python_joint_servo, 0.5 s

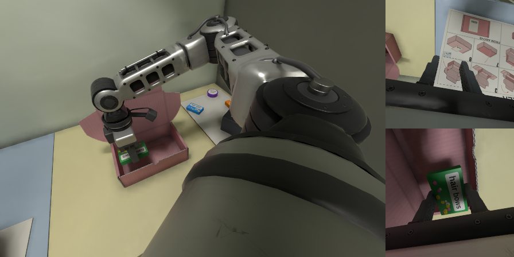R joints 92 56 -108 113 84 -75 -1, 396 -235 95, 0 0 -100, -85 52 0, 53. L joints 123 55 -111 125 98 -68 33, 407 162 262, 28 -20 -94, 57 82 0, 40. Torso joints 368. Base. Head -60 45. Camera 81 -70 503, 35 -61 -71, -87 -50 0
right.servo_j([1.602, 0.982, -1.877, 1.979, 1.473, -1.307, -0.012])
right.gripper.move(0.053)
left.servo_j([2.149, 0.963, -1.945, 2.173, 1.709, -1.185, 0.574])
left.gripper.move(0.040)
torso.move(0.368)
base.move(0.000, 0.000, 0.000)
head.move(-1.045, 0.792)

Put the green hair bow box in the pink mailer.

right.servo_j([1.443, 0.926, -1.921, 1.880, 1.345, -1.169, -0.003])
right.gripper.move(0.052)
left.servo_j([2.149, 0.964, -1.945, 2.174, 1.708, -1.185, 0.574])
